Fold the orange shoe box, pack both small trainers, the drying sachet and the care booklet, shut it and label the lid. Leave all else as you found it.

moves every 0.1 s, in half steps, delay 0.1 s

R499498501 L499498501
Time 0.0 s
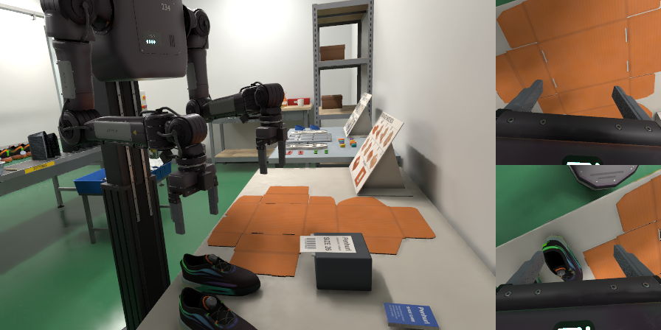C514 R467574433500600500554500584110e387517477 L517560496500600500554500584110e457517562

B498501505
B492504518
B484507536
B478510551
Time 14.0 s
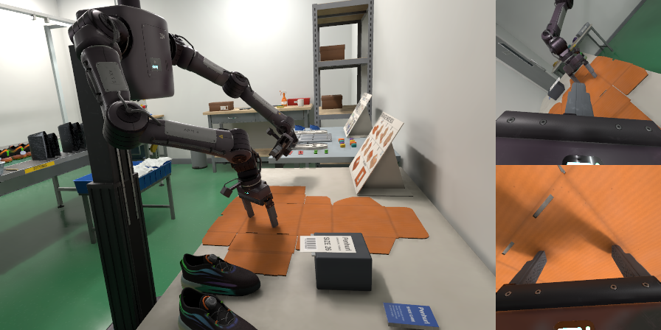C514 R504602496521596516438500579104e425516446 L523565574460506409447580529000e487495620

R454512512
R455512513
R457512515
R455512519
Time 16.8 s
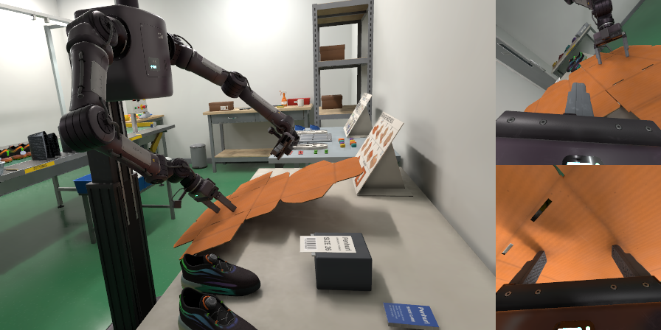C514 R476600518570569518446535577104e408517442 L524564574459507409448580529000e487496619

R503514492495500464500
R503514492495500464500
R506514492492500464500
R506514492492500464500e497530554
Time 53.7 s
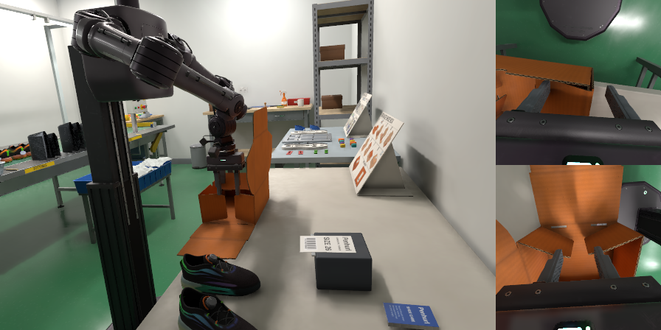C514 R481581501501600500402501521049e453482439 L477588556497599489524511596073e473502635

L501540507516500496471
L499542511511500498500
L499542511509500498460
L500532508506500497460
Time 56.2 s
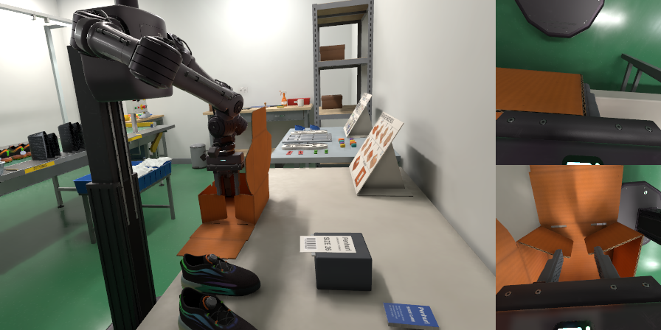C514 R481580501501600500402501521049e453482439 L478600559502600500524500597010e472506631

R490484477501518499540 L497516500501498504490
R482460457502536493540 L497508500
R471466448503546486540e439478439 L496506498
R461486446505550479540e421484437 L496506498
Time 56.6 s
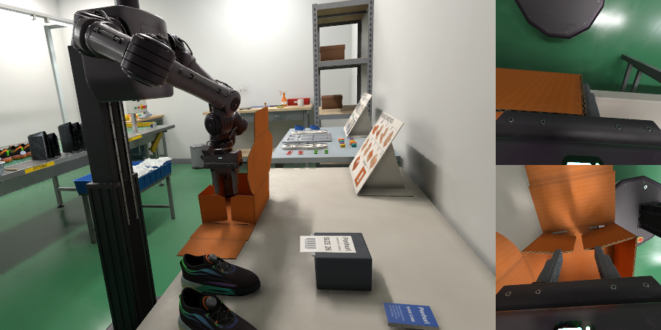C514 R479576495505600501407504538063e444480430 L478600559501600500524500597010e472507631

R459498446506552473530 L494506500e504496496
R459500446506550473500
R459500446504550475500 L492506500
R457502444505550476500
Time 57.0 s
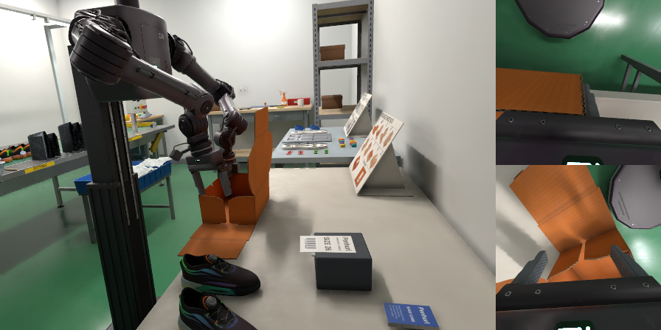C514 R470575483524597499431518570100e422477418 L478600559501600500524500597009e473506631

R460502447507548475500
R461504449507544475500 L490508501
R465512456507538475500
R469522463507530478500
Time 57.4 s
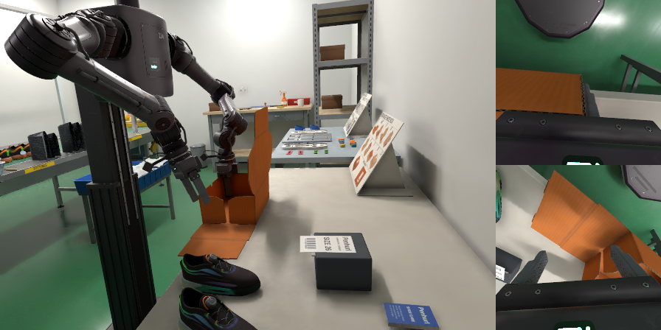C514 R461576471540591492464523590100e401472413 L477600559501600500523500597009e473506631

R471526465508526479500
R468532464510526475500e474516504
R459542458510530469500e481536509
R454550453513534467500e494550514
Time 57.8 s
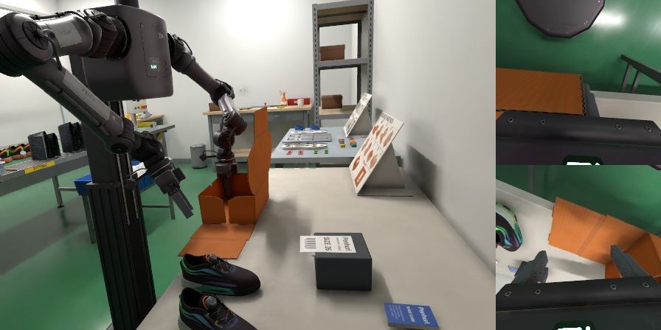C514 R454583462552584488489521597100e394475414 L477600559501600500523500597009e473506631

R450554448515536462500e506564519
R446556446515538460500
R446558446515538460500e494586538
R451550455514534465500e478578541
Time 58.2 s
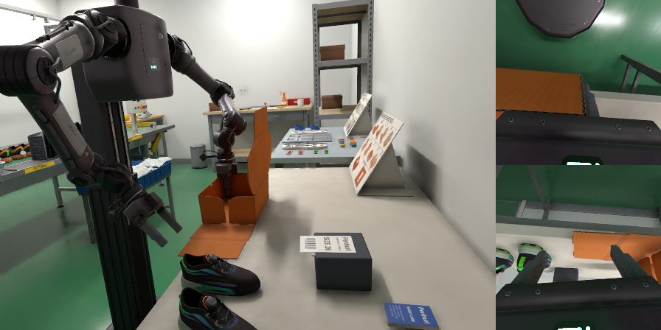C514 R443595450569569479521508597100e394490420 L477600559501600500523500597009e473506631

R471528477507520480500e480544526
R492508497502506493500e492516510
hold
hold
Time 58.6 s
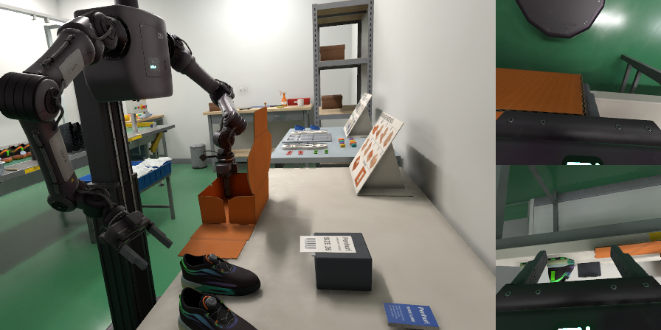C514 R437600445574561474534500594100e391496423 L477600559501600500523500597009e473506631

hold
hold
R498498504
hold
hold
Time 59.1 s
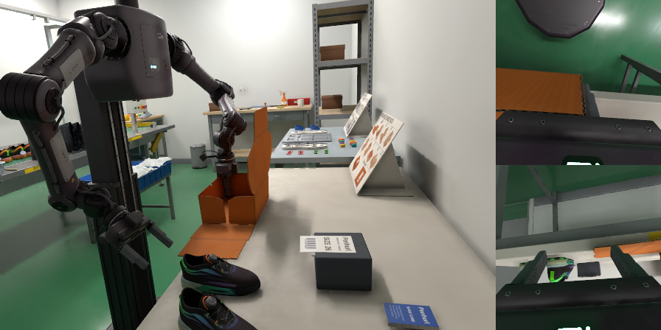C514 R438600445574561474534500594100e391496423 L477600559501600500523500597009e473506631

R510540499499502496500
R523574493496502493500
R544552489497500494500
R560508486502500496500
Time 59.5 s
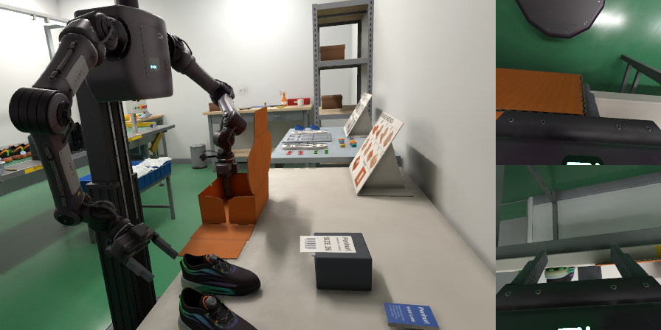C514 R443610444577558472534500594100e393505429 L477600559501600500523500597009e473506631

R546458491508496500500e515452462
R520420504514490506500e500412443
R511402515518488508500e484390441 L494508503500502503500
R510402529522486510500
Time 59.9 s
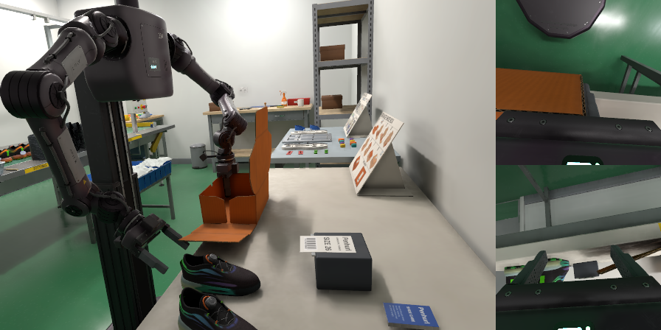C514 R450596443576562482529492595100e394489419 L477600559501600500522500598009e473506631

R513406547526486514500
R515412562526488517500
R516420574524490521500
R519430583523492522500
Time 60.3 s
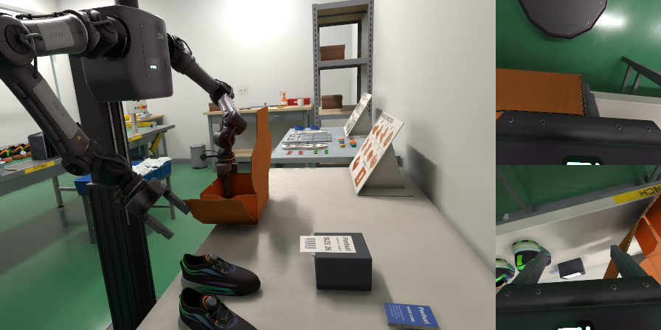C514 R453578455568574501523478595100e386466414 L477600559500600499521501598009e472506631

R521440592520492522500
R521450597519492524500
R521462600516492526500
R522474602510492529500
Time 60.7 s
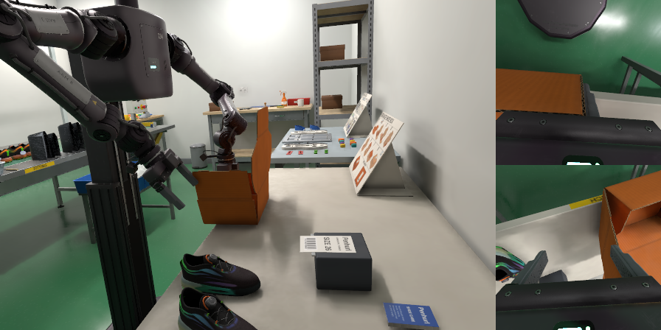C514 R457567475553584514522470593100e386463414 L477600559500600499521501598009e472506631

R520490593507490529500
R519504580506492527500
R515522567504492529500e607566514
R514534560501492528500
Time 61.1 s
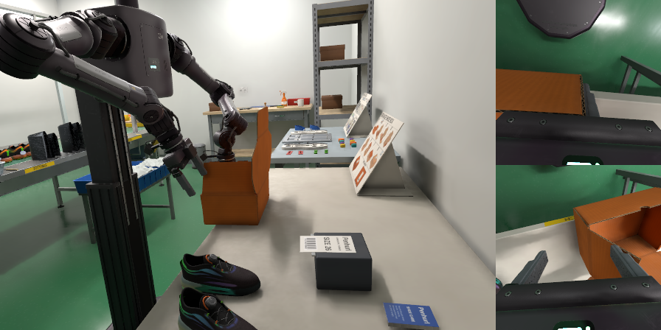C514 R461567491536591520522471593100e398473414 L477600559501600500522500598009e473506631

R512548552500494527500
R509558543497496527500
R506556527493496528500
R502550514487496528460
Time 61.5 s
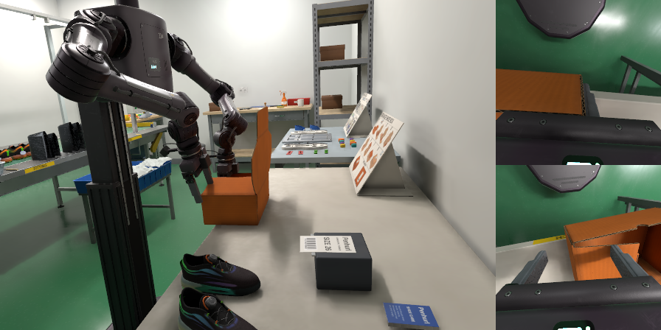C514 R463578500515597520522477595100e419486420 L477600559501600500522500598009e473506631

R502546509483498520460
R501542507484498512460
R496542501484500506500e541522536
R495544494484500504500
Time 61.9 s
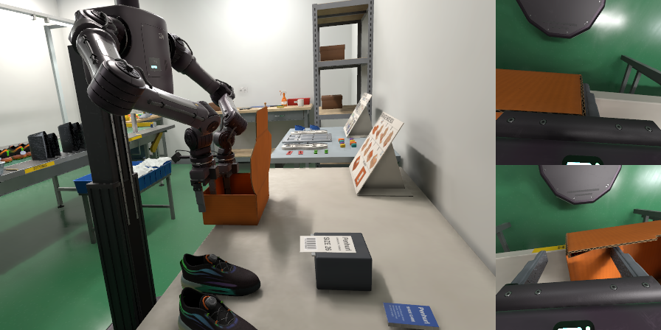C514 R464589502502600508523492597089e434495431 L477600559501600500522500597009e473506631

R493544490487500504460
R495542488490500504460
R496530493494500503460
R497516494497500500460
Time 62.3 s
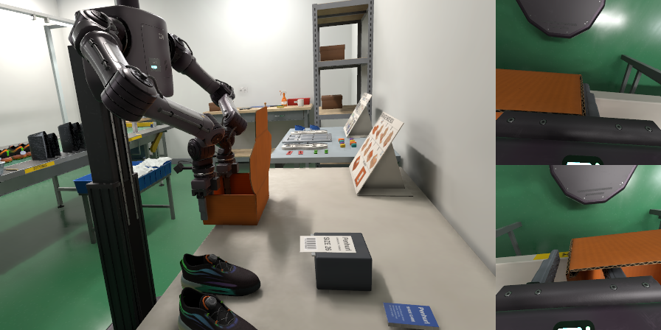C514 R463598500500600500524500597060e437499436 L477600559501600500523500597009e473506631

R497504497499500499460
R497496497500500500460
R498494491499500501463
R498496489
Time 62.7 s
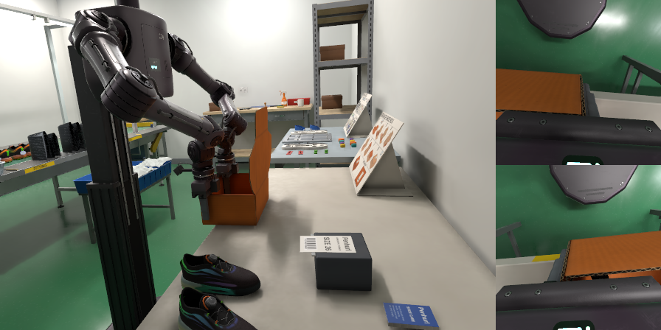C514 R463598500500600501523499597027e436499435 L477600559501600499523501597009e473506631

R499496490
R498494491
hold
R501496501
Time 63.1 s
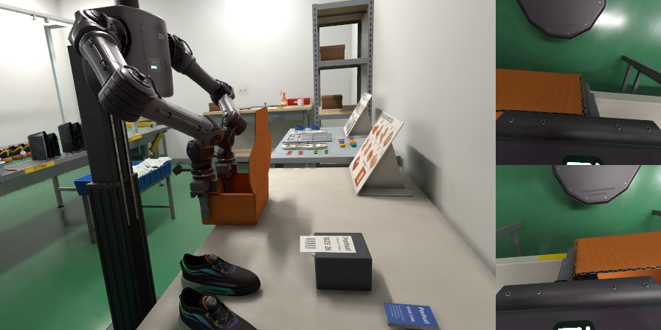C514 R462597498499600500523500597009e436498435 L477600559501600499523500597009e473506631

hold
hold
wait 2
R501504501501502499509 L494508505501502501509
R501508501
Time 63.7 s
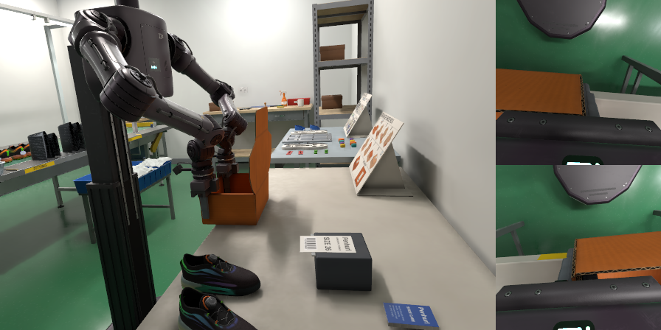C514 R462597498499600499523501597009e436498435 L477600559501600499523501597009e473506631

R501510501
R501514501
R501518501
R499518501
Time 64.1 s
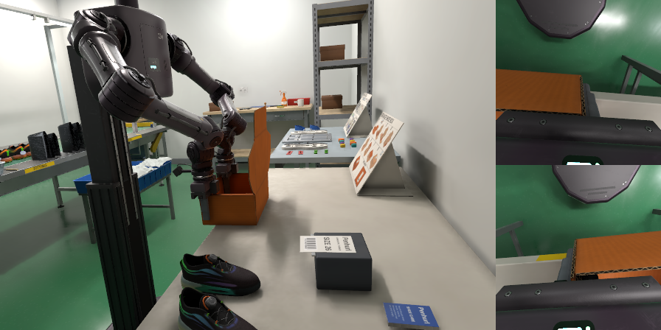C514 R463599498500600500523500597010e436499435 L477600559501600499523500597010e472506631

R499518501
R496522501
R496520501
hold
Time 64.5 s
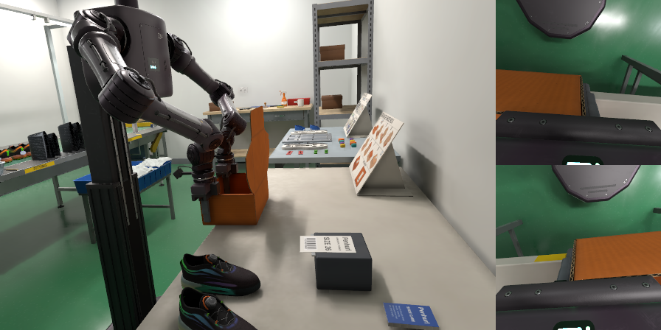C514 R463600498502600499523500597010e436499435 L477600559501600499523500597010e473506631

hold
hold
R500510497501500504490 L500506497500500503490
R505502490 L503504489
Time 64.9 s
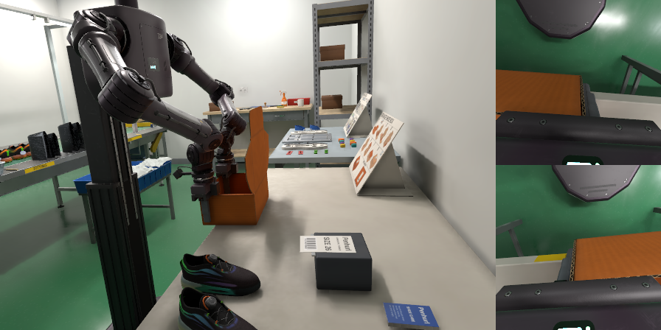C514 R463600498502600499523500597010e436499435 L476600559501600500523500597010e473506631

R521500476 L518504473
R534500461 L533504456500500500500
R542500451e506480492 L542504448
R545500448e509478492 L545504445
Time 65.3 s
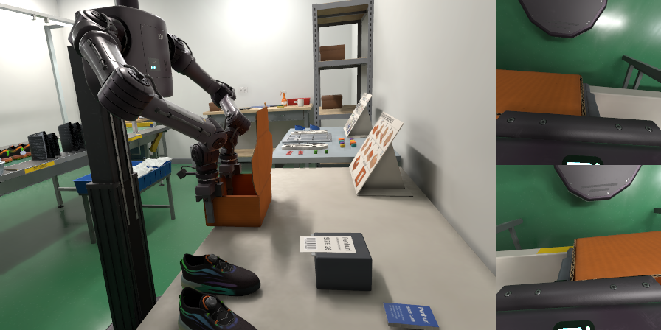C514 R469600492500600500522500598009e436496433 L482600553500600500522500598009e476508623

R545500451 L546506447
R543500452 L545506448
R545500454 L546506450
R546500453 L546506450
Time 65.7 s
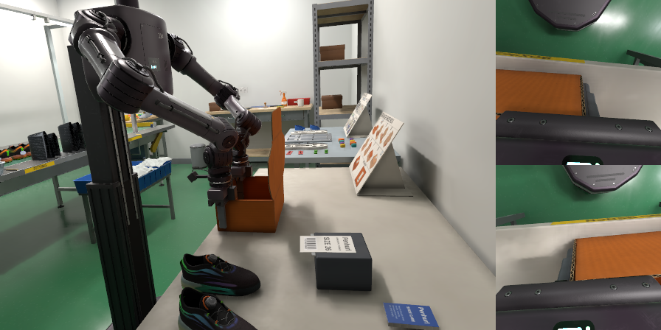C514 R479600481500600500522500598009e437493432 L492600542500600501522500597009e480509610

R546500453 L548506448
R545500451 L548506448
R545500454 L546506450499502499500e516486437
R542500457 L543506452
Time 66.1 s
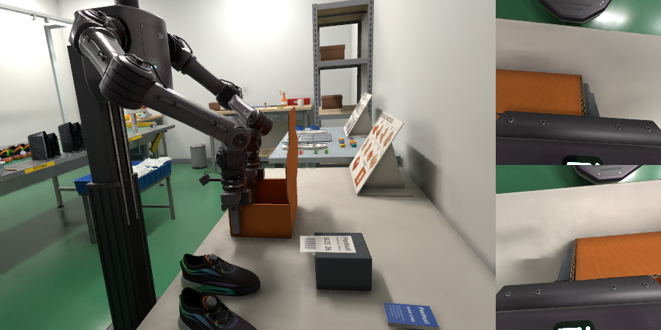C514 R490600470500600500522500598009e439491432 L503600531500600500523500597009e483507597

R531500469 L530506465
R516500482500502500531 L517506480499500499531
R506500495 L506506492
hold
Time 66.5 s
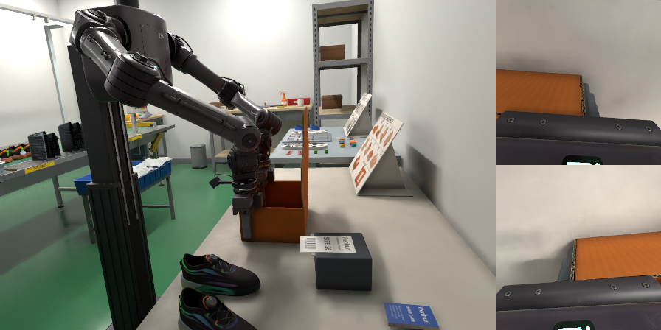C514 R495600464500600500522500598009e440491433 L509600525500600501523500597009e484505591

hold
hold
L499506499
hold
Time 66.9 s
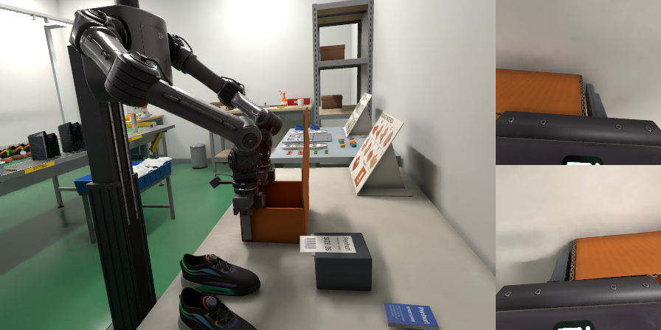C514 R495600464500600500523500597031e441491433 L509600525500600500523500597030e484505591

hold
hold
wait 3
R499456499 L499460501
R499412496e496458474 L500416503
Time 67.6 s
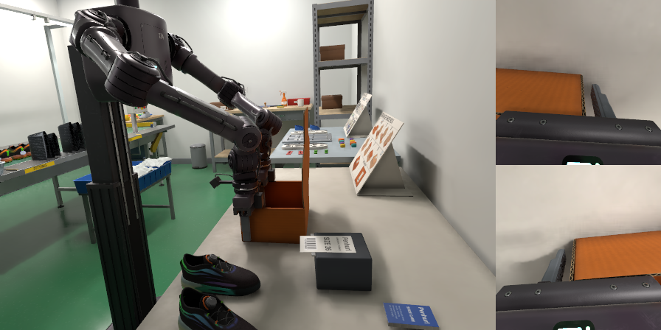C514 R495599464500600500523500597040e440489431 L509599525500600500523500597040e485505592

R499396493 L501394504e535454514
R493402493499498501540 L494400514e544436519
R489424483499498501540 L487422536e536440537
R484450471500500500540 L479448563500498503500e525448561
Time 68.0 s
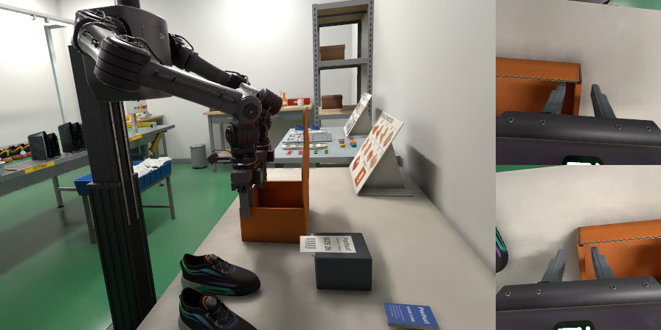C514 R495578462500600500522500597040e437480425 L509578527501600500523500597040e492494599

R481472461500500500540 L472472585e516450580
R478486455500500500529 L467486598500500500500e509446587
R477492451 L464492600e502442588
R477492451 L463492602e490450587
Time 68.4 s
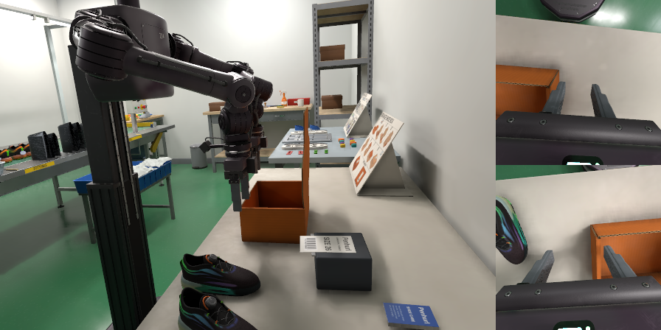C514 R491572453500600500522500597086e429476420 L503573545501600500522500597040e494482618

R477492451 L463492602e476466589
R477492451499502501500 L464492603
R477492454 L465494602
R478492452 L465494602
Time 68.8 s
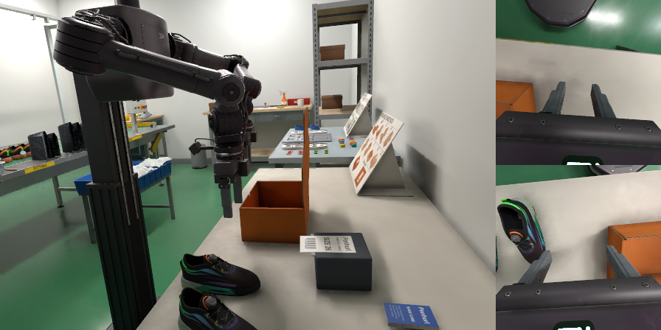C514 R487571441499600500523500597086e422473417 L495571568501600500522500597040e486476639

R477492451 L464494600
R475492449 L464494600
R475492449 L464494600
R475492449 L465494602
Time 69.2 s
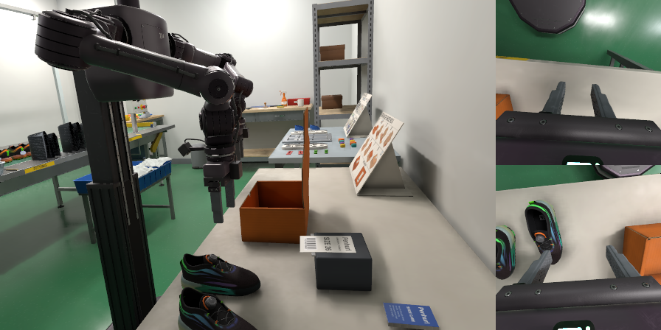C514 R482569430499600500523500597086e415471415 L487570590500600500523500597040e469470658

R477492451499502499500 L465494602
R477494451 L464494600
R478498452 L467492595
R481508458 L469494585
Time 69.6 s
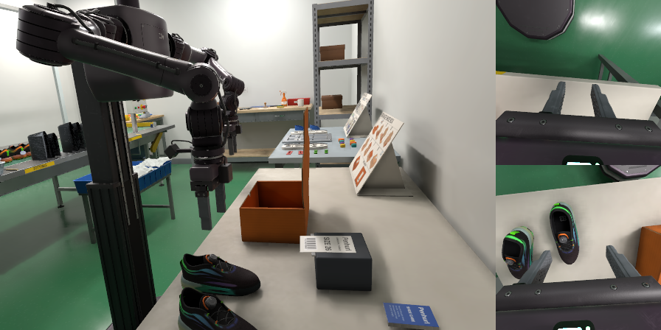C514 R477568419500600499524501597086e409469413 L480569612500600500523500597040e446460669

R487540471 L480496559
R494566487 L492498527
R499550496 L500500508501502501500
R499516499 L500500503
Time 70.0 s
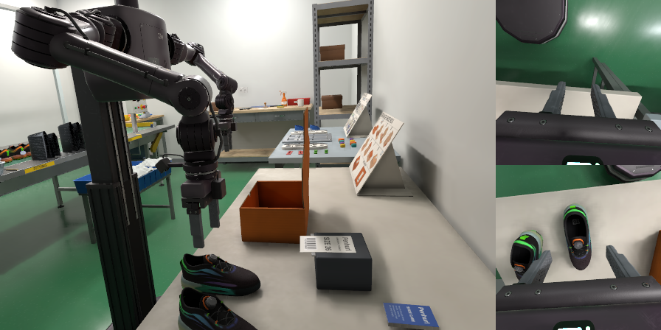C514 R475578414499600500524500597086e411472414 L476568622500600500523500597040e439456671

R499500501 L499500501500500500500
hold
R496504501
R496534498500498500500e518512505
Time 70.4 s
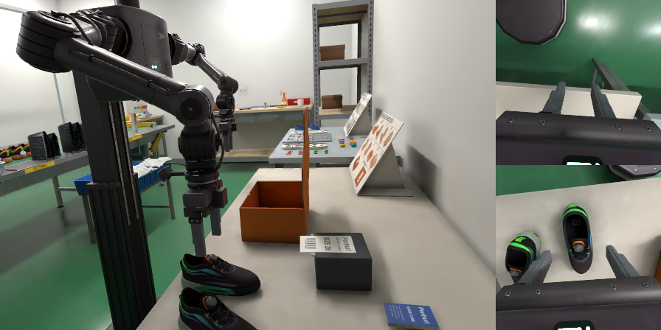C514 R475578414500600499524501597086e411472414 L476568622500600500523500597040e439456671

R496566498500496500500e529520508
R497574497500496500500e528530513
R497562497500496500500e525528513
R494542500e517520509
